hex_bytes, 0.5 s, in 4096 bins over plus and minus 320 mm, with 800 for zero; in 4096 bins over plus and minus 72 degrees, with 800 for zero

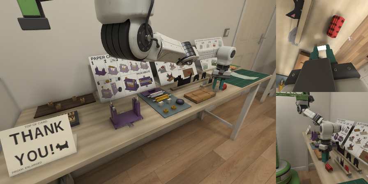R 521 378 756, 0 100 0, 92 0 -40, 28. Base. Camera 414, -2 46 89, 100 4 0

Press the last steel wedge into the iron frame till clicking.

8098006827CE869818CC3800800800
